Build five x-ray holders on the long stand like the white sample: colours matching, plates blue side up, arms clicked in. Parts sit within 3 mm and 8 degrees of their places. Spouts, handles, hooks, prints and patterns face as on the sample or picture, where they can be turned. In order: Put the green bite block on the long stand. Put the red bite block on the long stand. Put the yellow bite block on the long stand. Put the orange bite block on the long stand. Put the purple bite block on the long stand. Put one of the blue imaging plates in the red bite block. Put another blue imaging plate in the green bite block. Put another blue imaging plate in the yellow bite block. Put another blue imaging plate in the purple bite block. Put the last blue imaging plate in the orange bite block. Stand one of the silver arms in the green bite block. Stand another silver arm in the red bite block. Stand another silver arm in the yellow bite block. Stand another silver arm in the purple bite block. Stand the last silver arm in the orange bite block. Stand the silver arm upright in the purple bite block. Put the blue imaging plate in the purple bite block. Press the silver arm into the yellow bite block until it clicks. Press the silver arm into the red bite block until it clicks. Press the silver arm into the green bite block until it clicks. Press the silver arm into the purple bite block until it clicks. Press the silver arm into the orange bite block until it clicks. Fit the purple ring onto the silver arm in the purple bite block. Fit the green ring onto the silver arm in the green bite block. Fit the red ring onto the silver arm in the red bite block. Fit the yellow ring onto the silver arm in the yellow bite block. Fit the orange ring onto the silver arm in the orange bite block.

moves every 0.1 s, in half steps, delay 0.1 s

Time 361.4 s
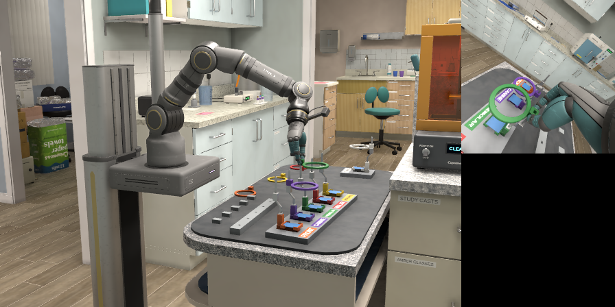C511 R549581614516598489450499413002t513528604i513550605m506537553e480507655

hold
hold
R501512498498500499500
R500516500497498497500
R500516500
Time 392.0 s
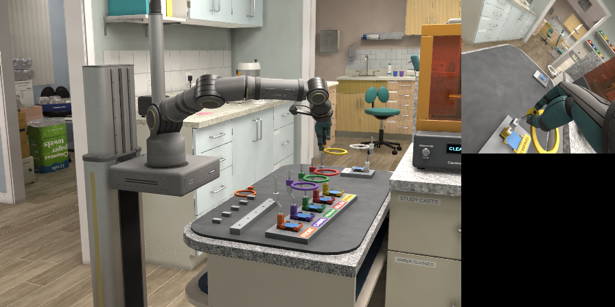C511 R571578654501600504549496587003t513528604i513549605m506538553e483531631

R497514501
R498518499499500496500
R498520499
R501514498
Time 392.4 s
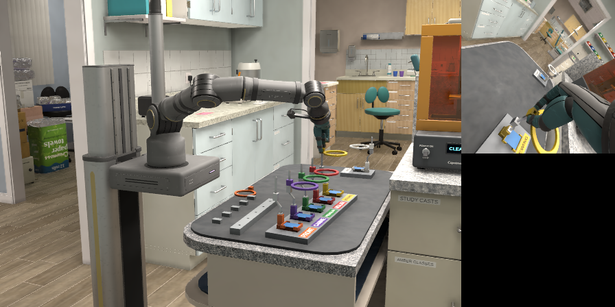C511 R571581654504600503548495587003t513528604i513549605m506538553e481531629

Re501510496
R501506498
Rt503514495i502487495
hold
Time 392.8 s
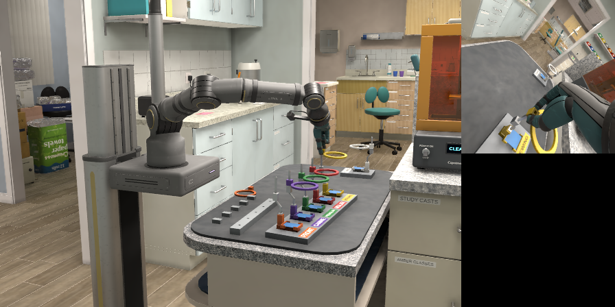C511 R571581654504600503548495587003t513528604i513549605m506538553e481532629

hold
R500508500498500499500
R500512500
R500514500496502499500
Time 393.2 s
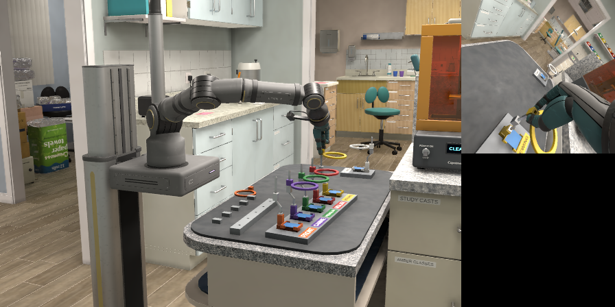C511 R571582654504600503548496587003t514528604i513549605m506538553e481532629

R501514498495502496500
R501512498
hold
hold
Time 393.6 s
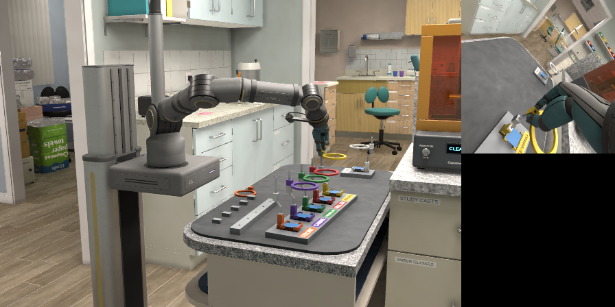C511 R571583654506600500549497587003t514528604i513549605m506538553e480531628

hold
R501512498500496500500
R501520498500494500500
R503526499500492500500t500513496
R503532499
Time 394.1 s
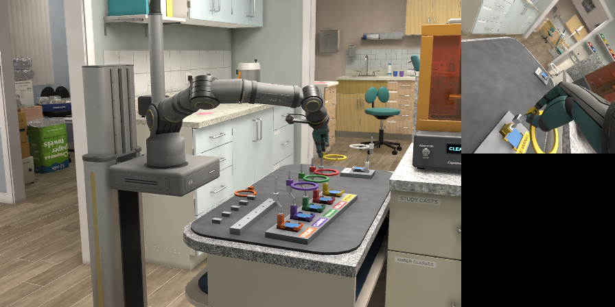C511 R571585654507600501547496588003t514528604i513549605m506538553e481533628

R503536499500496500500
R501540498
R501538498
R501532498
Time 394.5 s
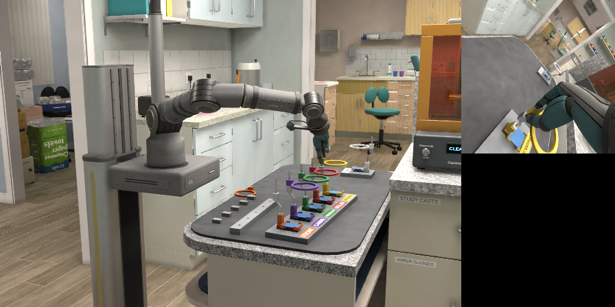C511 R571590654507600501545496589003t513528604i513549605m506538553e482535628

hold
R501512498
hold
hold
hold
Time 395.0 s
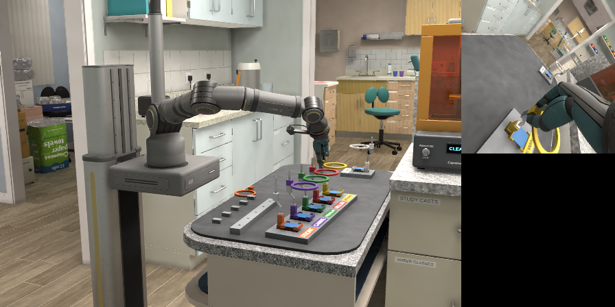C511 R571592654507600501545496589003t513528604i513549605m506538553e482536627

R501504498
R501502498
hold
R501502498
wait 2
Rt500507498i501493498
Rt500501500i500499500
Rt500499500i500501500
Rt500498500i500502500
Rt500498500i500502500
R500502500t500497500i500503500
R500500500t500496500i500504500
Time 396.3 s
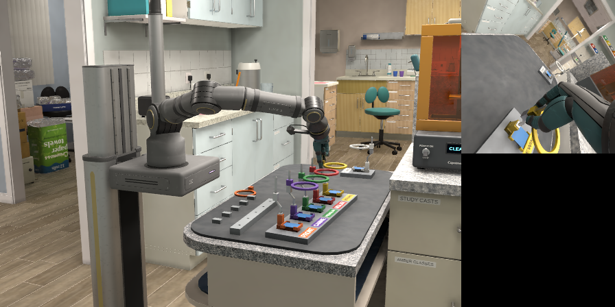C511 R572592654507600501545496589007t513525605i513552606m506538553e482536627

Rt500498500
Rm500499504
Rm500500505
R500494500i500501500m500500505
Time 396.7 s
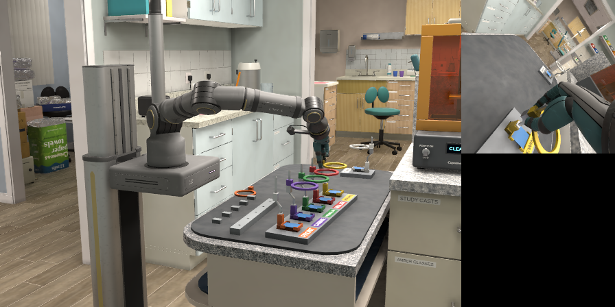C511 R572592654507600501545496589011t513523605i513555606m506537555e482536628

R500484500m500498504
R500476500m500499504
R498472499
R498478499
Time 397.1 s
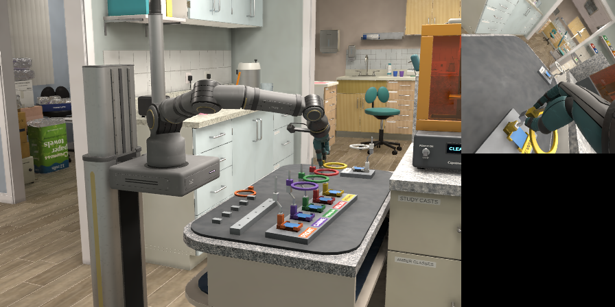C511 R572589654507600501545496589010t513523605i513556606m506536560e482534628

Rm499500502
R500496500
R500498500
Rt499500500
hold
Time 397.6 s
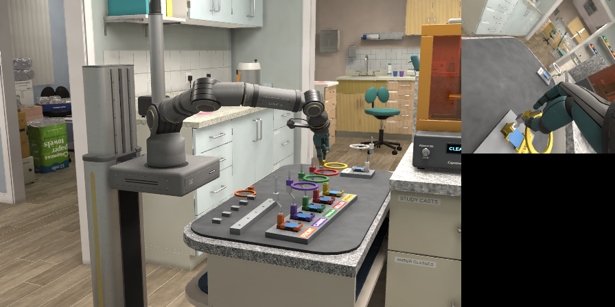C511 R572587654507600501545496589011t513523605i513556606m505536562e481534628

Rt500505500i500494500
Rt500505500
Rt500505500i500494500
Rt500505500i500496500
Rt500504499i500494498m500501499
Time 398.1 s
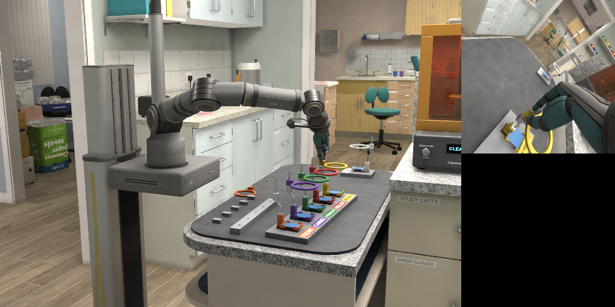C511 R572587654507600501545496589003t513528605i513551606m505536562e481534628

Rt500501500i500498500m500501500
Rt500501500
hold
Rt500505498i501495498m500500499
Rt500508498i501493497m500500497
Rt500505498i501494498
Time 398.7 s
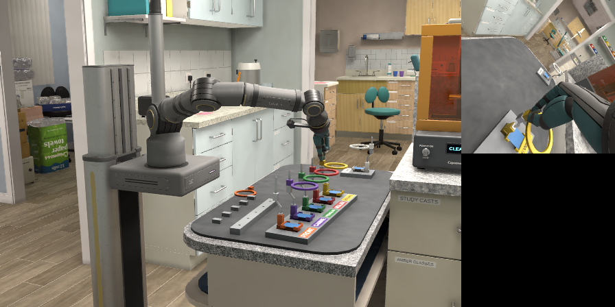C511 R572587654507600501545496589000t513531604i513547606m505537562e481534628

Rt500501500i500499500m500500497
R500502500t500502500i500498500
R500510500t500502500
R501516498t500501500i500499500
R501522498m500499501
